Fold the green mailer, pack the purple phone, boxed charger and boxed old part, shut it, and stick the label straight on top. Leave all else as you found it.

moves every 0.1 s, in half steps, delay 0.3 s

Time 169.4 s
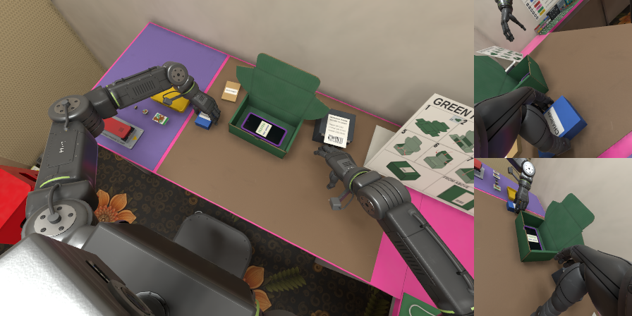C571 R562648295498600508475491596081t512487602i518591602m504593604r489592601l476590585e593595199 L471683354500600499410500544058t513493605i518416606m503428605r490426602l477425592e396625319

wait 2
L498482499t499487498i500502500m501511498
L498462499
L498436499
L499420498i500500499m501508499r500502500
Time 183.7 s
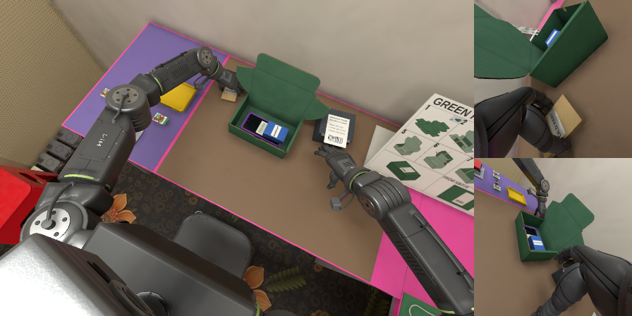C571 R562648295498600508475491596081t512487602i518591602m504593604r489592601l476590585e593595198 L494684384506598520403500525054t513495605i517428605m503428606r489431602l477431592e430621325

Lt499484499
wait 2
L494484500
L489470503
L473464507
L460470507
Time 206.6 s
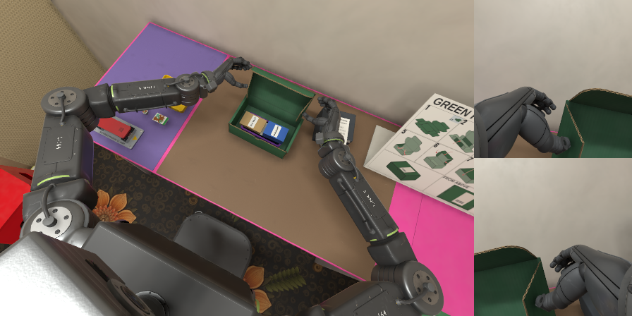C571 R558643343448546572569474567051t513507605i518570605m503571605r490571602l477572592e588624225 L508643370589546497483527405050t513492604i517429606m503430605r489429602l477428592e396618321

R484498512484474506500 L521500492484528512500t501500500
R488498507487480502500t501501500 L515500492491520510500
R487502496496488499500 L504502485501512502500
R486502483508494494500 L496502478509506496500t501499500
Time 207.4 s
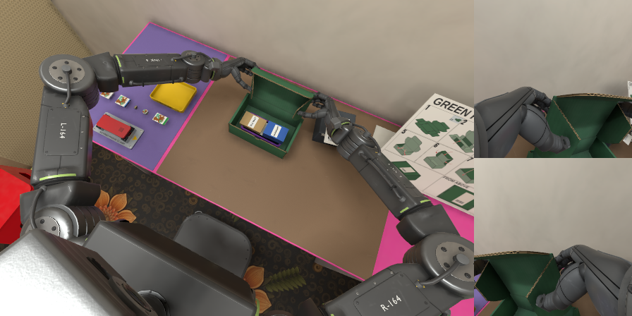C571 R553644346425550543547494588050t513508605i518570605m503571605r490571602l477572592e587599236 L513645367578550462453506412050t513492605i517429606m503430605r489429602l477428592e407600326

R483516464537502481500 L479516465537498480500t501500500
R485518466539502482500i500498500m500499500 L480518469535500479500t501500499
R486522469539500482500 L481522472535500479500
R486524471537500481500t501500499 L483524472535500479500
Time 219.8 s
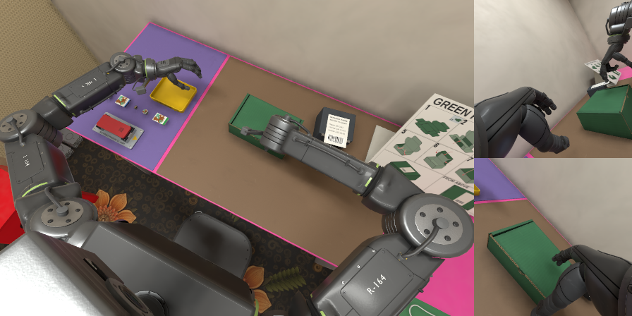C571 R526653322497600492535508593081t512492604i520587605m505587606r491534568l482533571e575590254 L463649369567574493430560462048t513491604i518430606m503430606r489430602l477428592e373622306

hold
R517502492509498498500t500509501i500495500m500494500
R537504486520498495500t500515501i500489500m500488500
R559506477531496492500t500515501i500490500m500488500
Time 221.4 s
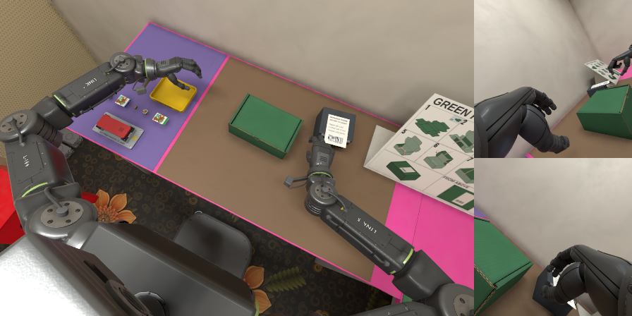C571 R558656314509585552526447581023t513522604i520558605m505558605r492534555l482533550e593607214 L463649369567574493430560462048t513491604i518430606m503430606r489430602l477428592e373622306

R570522483538496490500t501509497i500496499m500496499r500500499l500500499
R552536500527496493500t500501500i500499500m500499500r500500501l500500501
R534548518518498497500t500496501m500501501r500500501l500500501e497526541
R517546526t499493502m500502501r500500501l500500501e496522549
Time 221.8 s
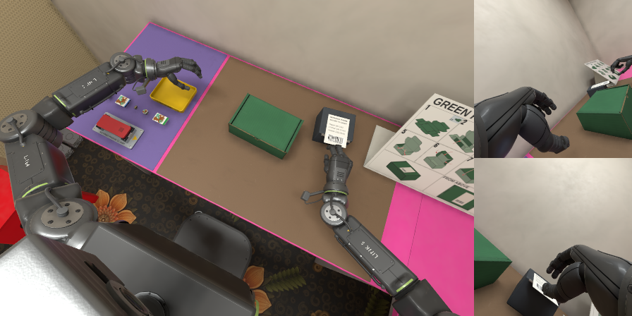C571 R574658310512564576518423561017t513526604i520555605m505555605r492534555l482533550e593614202 L463649369567574493430560462048t513491604i518430606m503430606r489430602l477428592e373622306

R510532524e495520538
R503516511e496512520
hold
R501500498
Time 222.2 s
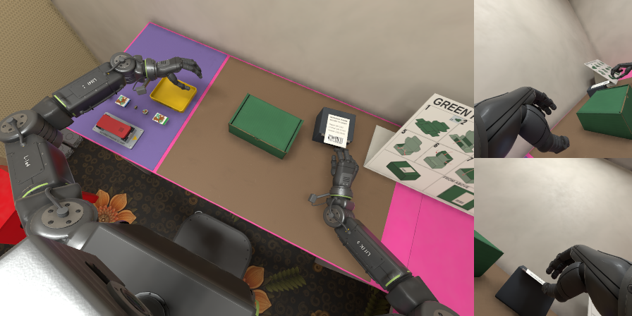C571 R582665312512553584514415551016t513526604i520554605m505554605r492534556l482533551e592619206 L463649369567574493430560462048t513491604i518430606m503430606r489430602l477428592e373622306

hold
hold
hold
hold
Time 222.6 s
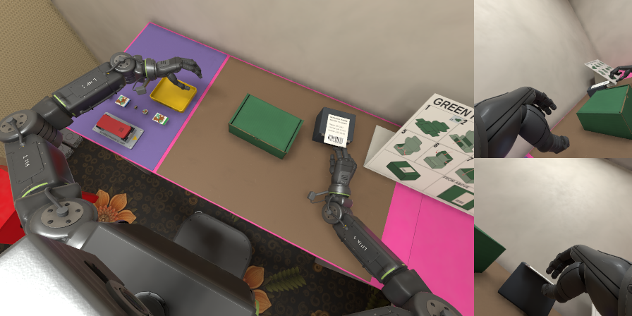C571 R582667314513552584514415551017t513525604i520554605m505554605r492534556l482533550e592620208 L463649369567574493430560462048t513491604i518430606m503430606r489430602l477428592e373622306

hold
R498498499
L499498498
hold
R501498498
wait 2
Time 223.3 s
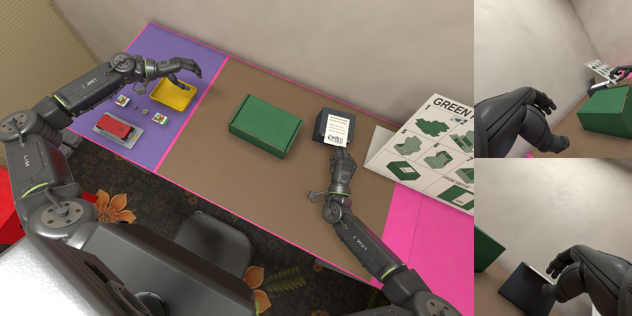C571 R582667314513553584514415551017t513525604i520554605m505554605r492534556l482533550e592620208 L463649369567574493430560462048t513491604i518430606m503430606r489430602l477428592e373622306

R503498511
R506500523
R508500531
R507500533
R506498529
R504498522
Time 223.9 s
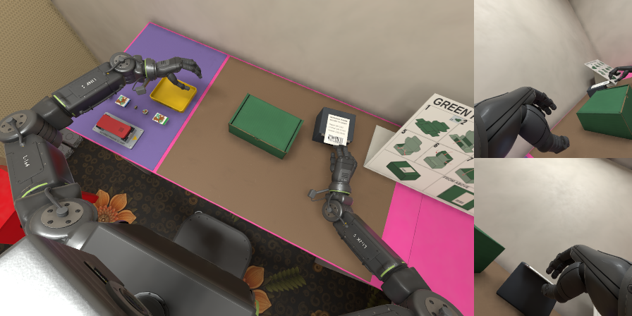C571 R583667316513553584514415551017t513525604i520554605m505554605r492534556l482533550e592620210 L463649369567574493430560462048t513491604i518430606m503430606r489430602l477428592e373622306

R503498511
hold
hold
hold
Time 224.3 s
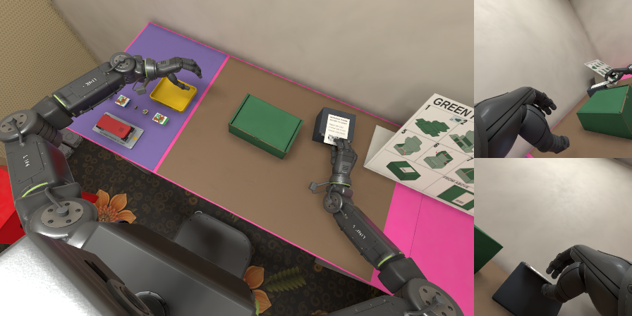C571 R584668322513553584514415551017t513525604i520554605m505554605r492534556l482533550e591622214 L463649369567574493430560462048t513491604i518430606m503430606r489430602l477428592e373622306

Rt500505500i500496500m500495500
hold
Rt500505500i500496500m500495500
Rt500505500i500495500m500495500
Rt500505500m500495500
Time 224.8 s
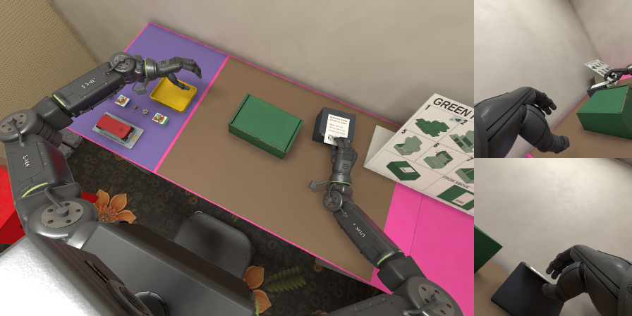C571 R584668323513553584514415551016t513525605i520553605m505553605r492534556l482533550e591622215 L463649369567574493430560462048t513491604i518430606m503430606r489430602l477428592e373622306

Rt500505500i500495500m500495500
Rt500505500i500495500
Rt500501499m500498499
R500500500t500506498i499499499m500497498r500500499l500500499
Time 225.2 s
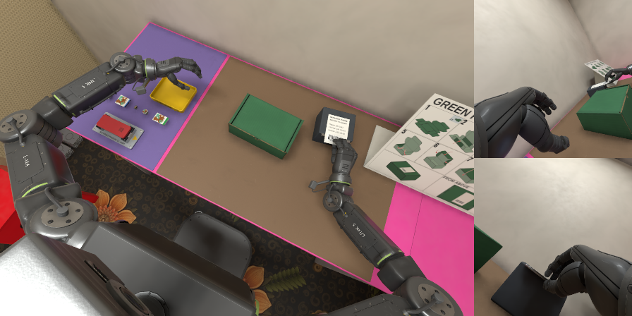C571 R584668323513553584514415551002t513532605i520547605m505546606r492534556l482533550e591622215 L463649369567574493430560462048t513491604i518430606m503430606r489430602l477428592e373622306

Rt501509496i499498498m499495497r500500497l501500498
hold
Rl501500498
Rt501507498m500495498r500500498l500500498
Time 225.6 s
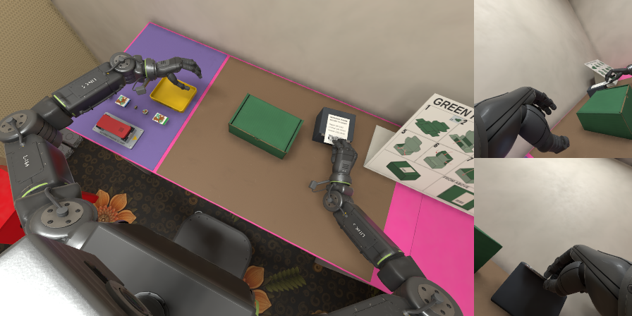C571 R584668323513553584514415551000t513532605i520545605m506546605r492534555l482533550e591622215 L463649369567574493430560462048t513491604i518430606m503430606r489430602l477428592e373622306

Rr500500498l500500498
hold
Rr500500498l500500498
hold
hold
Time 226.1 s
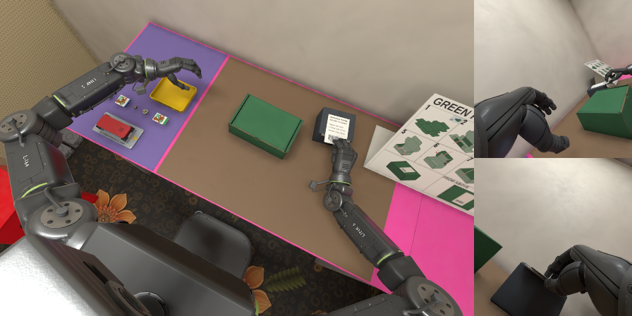C571 R584667323513552584514415551000t513534604i520545605m505546606r492534552l482533547e591622215 L463649369567574493430560462048t513491604i518430606m503430606r489430602l477428592e373622306

R501488498r500501498l500501499
R501474498
R499462498
R499456498
R498446493r499501499l500501499e507476483
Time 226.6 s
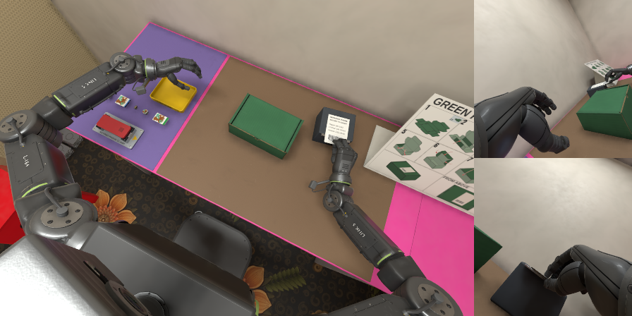C571 R584667323513552584514415551000t513534604i520545605m506546606r492534550l482533545e591622215 L463649369567574493430560462048t513491604i518430606m503430606r489430602l477428592e373622306

R494438492e507470481
R486422490e508462479
R473412494500502500500e506468479
R438426505500506500500e502482509
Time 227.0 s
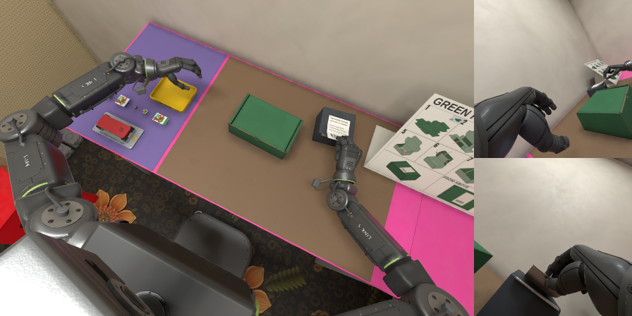C571 R584660323513553584514415551000t513535604i520545605m505544605r492535548l482534544e592618212 L463649369567574493430560462048t513491604i518430606m503430606r489430602l477428592e373622306

R406454516500510500500e497494545
R385480525500512500500e489508580
R379492530500514500500e482516597
R377494531500514500500e470526610
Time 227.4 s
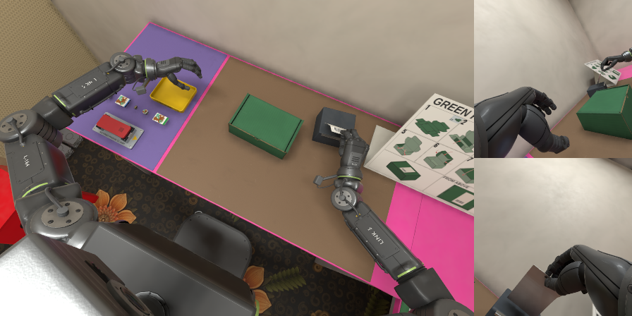C571 R579646322514553584516415551000t513535604i520545605m505544605r491535548l482535544e593613209 L463649368567574493430560462048t513491604i518430606m503430606r489430602l477428592e373622306

R377494531501514498500e460540611
R377496529501514498500e447564603
R380496528500512500500e433594587
R393496525502512501500e423624559
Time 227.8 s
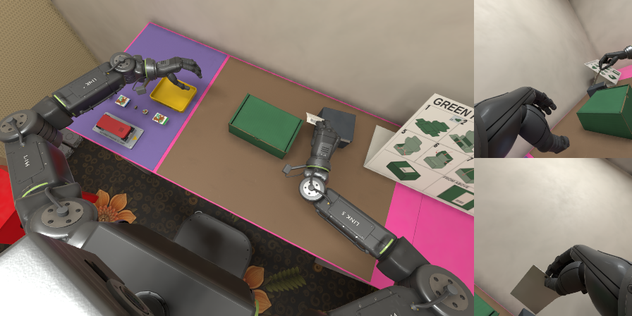C571 R558643327521553582520415549000t513535604i520545605m505544605r491535548l482535544e590615225 L463649369567574493430560462048t513491604i518430606m503430606r489430602l477428592e373622306

R411496520502510501500e415632534
R440498514502508501500e427608516
R462498508e446572507
R482498503e470536504
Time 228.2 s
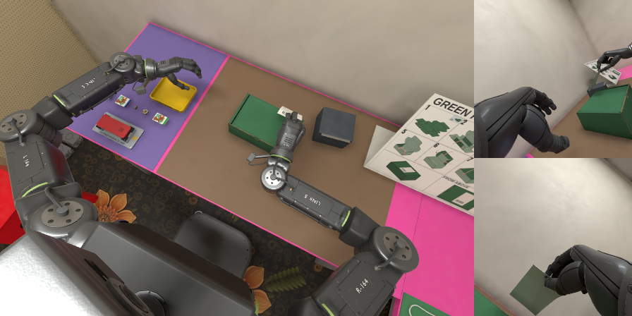C571 R536642333528553580523415548000t513535604i520545605m505544605r491535548l482535544e579630241 L463649369567574493430560462048t513491604i518430606m503430606r489430602l477428592e373622306

hold
hold
hold
hold
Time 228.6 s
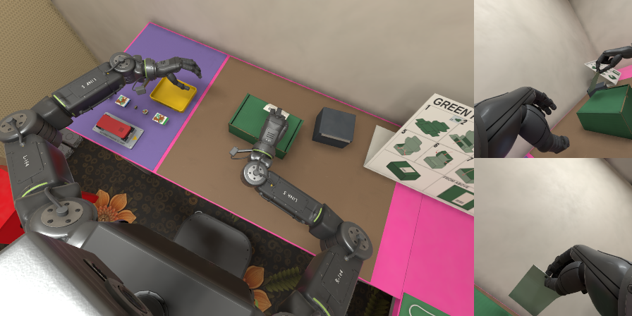C571 R527642335531553579525415547000t513535604i520545605m505544605r491535548l482535544e569645243 L463649369567574493430560462048t513491604i518430606m503430606r489430602l477428592e373622306

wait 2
R503500497
R503500497500502500500
hold
R501498496
hold
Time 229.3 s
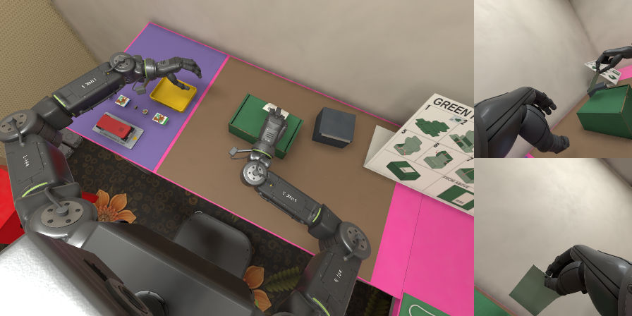C571 R527642335531552579525415546000t513535604i520545605m505544605r491535548l482535544e568646243 L463649369567574493430560462048t513491604i518430606m503430606r489430602l477428592e373622306

R501500496
R502514499500498500500e497514489
R506528502500496500500e492528479
R506536500e488532476
R505534497501498498500e488530478
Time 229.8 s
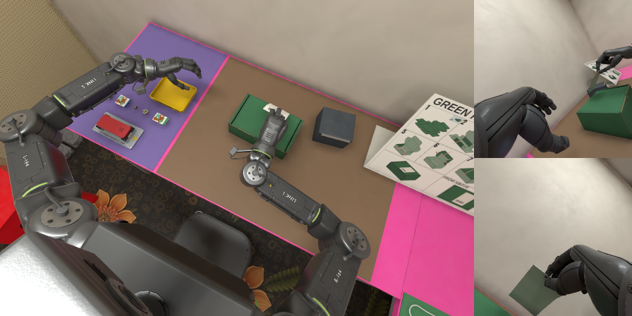C571 R527642335531553579525415546000t513535604i520545605m505544605r491535548l482535544e568646243 L463649369567574493430560462048t513491604i518430606m503430606r489430602l477428592e373622306

R498530491e484532477
R496528486e480536475
R492526483e480534475
R492522483e483528479
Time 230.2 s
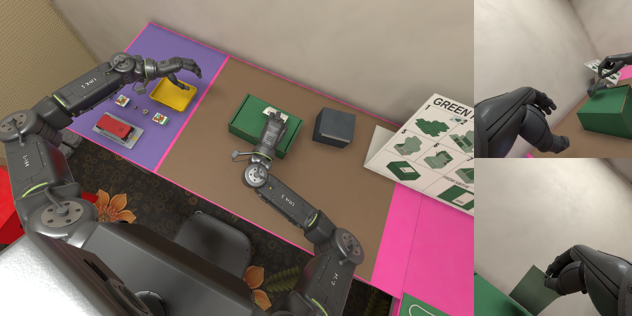C571 R528648335530553579524415547000t513535604i520545605m505544605r491535548l482535544e566651239 L463649369567574493430560462048t513491604i518430606m503430606r489430602l477428592e373622306

R495514488e489516487
hold
hold
hold
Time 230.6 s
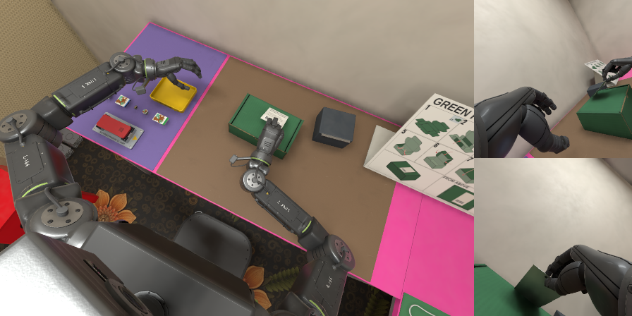C571 R527653333530553580524415547000t513535604i520545605m505544605r491535548l482535544e563657235 L463649369567574493430560462048t513491604i518430606m503430606r489430602l477428592e373622306

R498512491t500505498e491514487
R496524484500498500500e485526473
R493534479
R493536481500498500500
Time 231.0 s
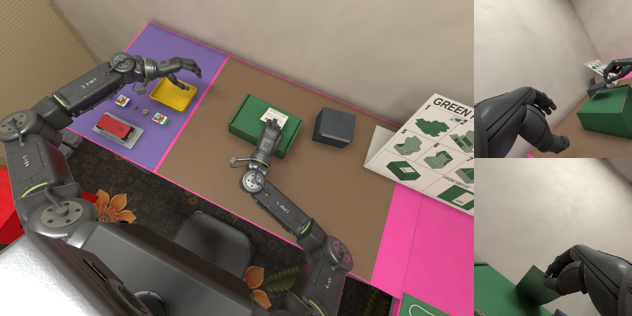C571 R527654333530552580524415547000t513535604i520545605m505544605r491535548l482535544e563658234 L463649369567574493430560462048t513491604i518430606m503430606r489430602l477428592e373622306

R496534484
R497530489
hold
R499508496
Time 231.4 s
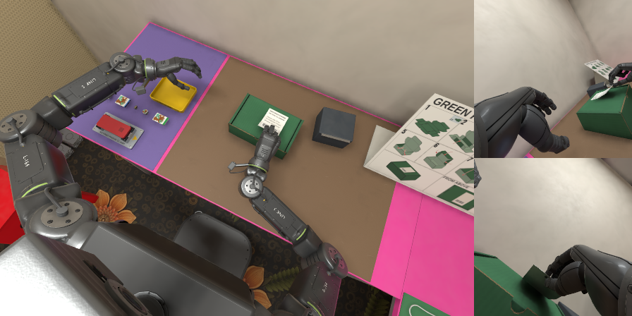C571 R525660330530553580523415547000t513535604i520545605m505544605r491535548l482535544e560662229 L463649369567574493430560462048t513491604i518430606m503430606r489430602l477428592e373622306

hold
hold
hold
Rt500502499i500499499m500498499
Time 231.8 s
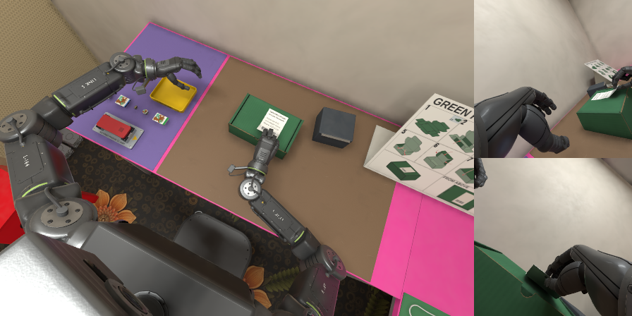C571 R525663329529553580523415547000t513535604i520545605m505544605r491535548l482535544e560663228 L463649369567574493430560462048t513491604i518430606m503430606r489430602l477428592e373622306

Rt501500500i500499500m500499500
Rt500499500i500501500m500501500
Rt500498500i500502500m500502500
Rt500498500i500503500m500503500
Rt500497500i500504500m500504500
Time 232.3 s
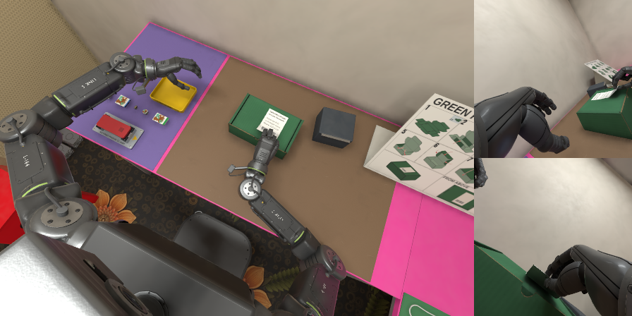C571 R525663329529553580523415547000t513534604i520545605m506544605r491535548l482535544e560663227 L463649369567574493430560462048t513491604i518430606m503430606r489430602l477428592e373622306

Rt500493500i500506500m500507500r500499502l500500501
Rt500492500r501498503l501498503
Rt500492500r500499505
Rt500494500r500500504l500499502
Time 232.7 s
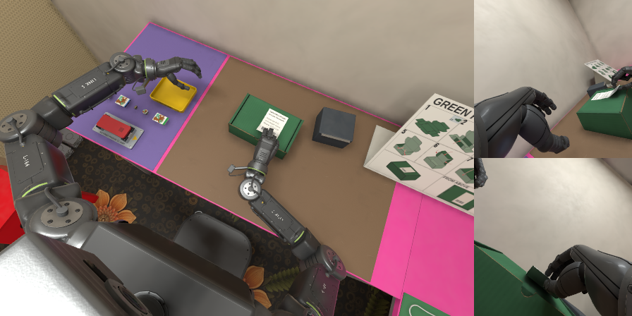C571 R525663329529553580523415547004t513532604i520549605m506548605r491535548l482535544e560663228 L463649369567574493430560462048t513491604i518430606m503430606r489430602l477428592e373622306

Ri500501501r500499503l500500501
Rt499498501r500500502l500500501
Rr500500502l500500501
Rt499500501l500500501
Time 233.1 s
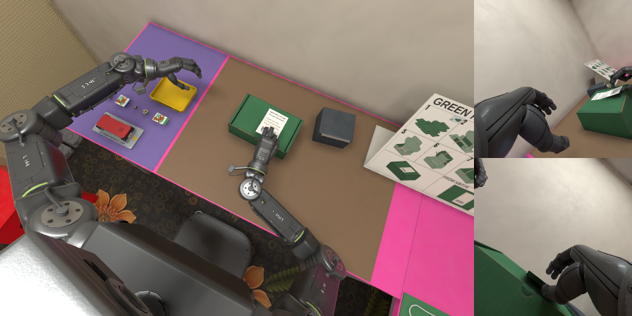C571 R525663329529553580523415547017t513523604i520553605m506553605r491534553l482533547e560663228 L463649369567574493430560462048t513491604i518430606m503430606r489430602l477428592e373622306

Rt499501500l500500501
Rt499502500r500500501l500500501
Rt500502500l501500501
R496498486t500503500l501500501
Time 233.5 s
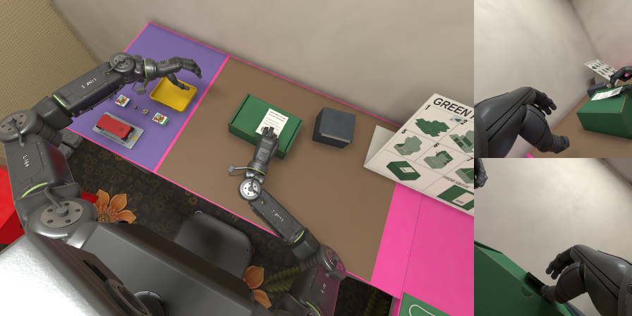C571 R525663329529553580523415547019t513522605i520553606m506553605r492534555l482533548e560663228 L463649369567574493430560462048t513491604i518430606m503430606r489430602l477428592e373622306

R485498466e487518473
R479494458498496501500t499502499l500500501e489520466
R483484466494488500500
R493474488485480500500
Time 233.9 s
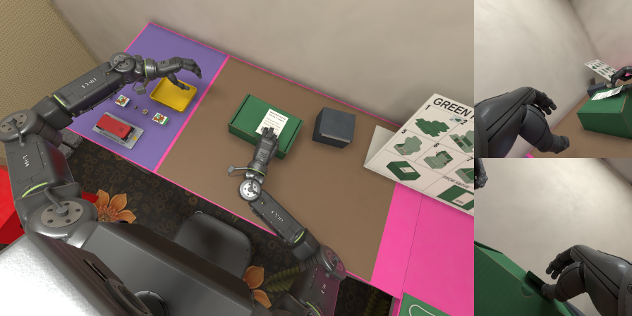C571 R525663329529553580523415547017t513524605i520553606m506553605r492534556l482533549e560663227 L463649369567574493430560462048t513491604i518430606m503430606r489430602l477428592e373622306

R505466510479472500500t500499500
R512460524475466501500
R514458529473464500500
R519466537470470502500
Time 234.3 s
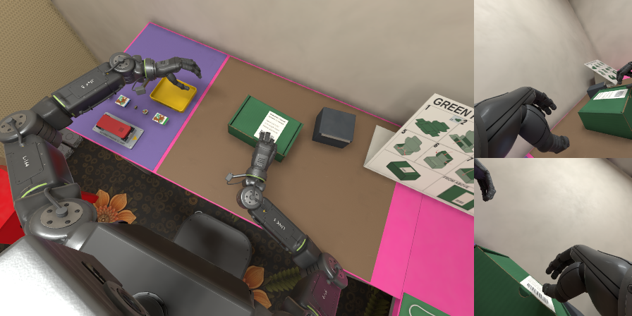C571 R521660323523558579519418555015t512526604i520553606m506553605r492534556l482533550e560664223 L462649368567574493430560462048t513491604i518430606m503430606r489430602l477428592e373622306

R529482552463478504500e545424553
R536500569459488505500e531424567
R542514579455494504500
R542518579455498504500
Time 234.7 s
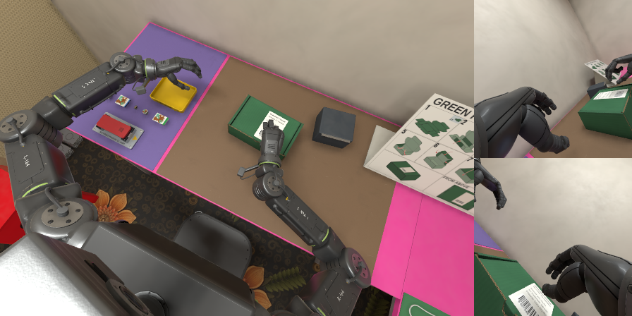C571 R523655328509569572508428569015t512525604i520553606m506553605r492534556l482533550e570654227 L463649369567574493430560462048t513491604i518430606m503430606r489430602l477428592e373622306

R540518572458500502500
R535518560466502503500
R527522545477500502500
R517528528485500502500
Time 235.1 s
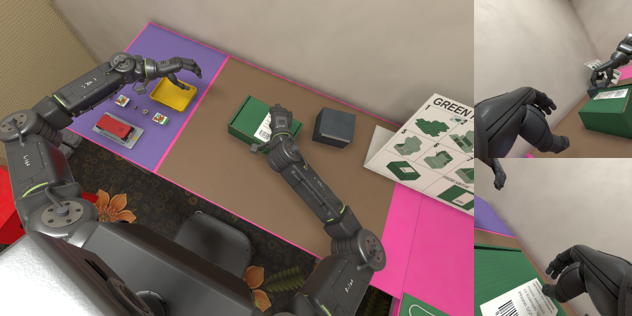C571 R530658343503588548505452587015t512525604i520553606m506553605r492534556l482533550e574641240 L463649369567574493430560462048t513491604i518430606m503430606r489430602l477428592e373622306

R511534513
R500530494
R487518471
R478510454t501498501
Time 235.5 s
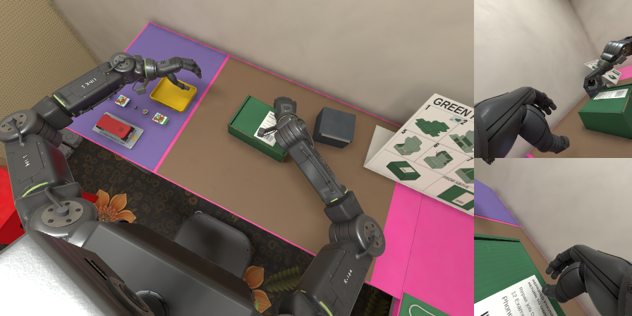C571 R534662351502594535505465593015t512525604i520553606m506553605r492534556l482533550e572636248 L463649369567574493430560462048t513491604i518430606m503430606r489430602l477428592e373622306

R474506447e511510476
R472504446t501493502
R472504444t501492502
R472504446t501491502
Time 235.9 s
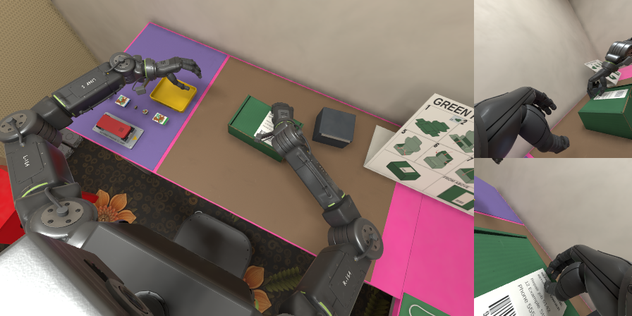C571 R532666346502594535505465594010t512531603i520553606m506553605r492534556l482533550e572638246 L463649369567574493430560462048t513491604i518430606m503430606r489430602l477428592e373622306

R474504447t501490502
R479504458t501490502
R487504473t500490502
R495504488t500490502
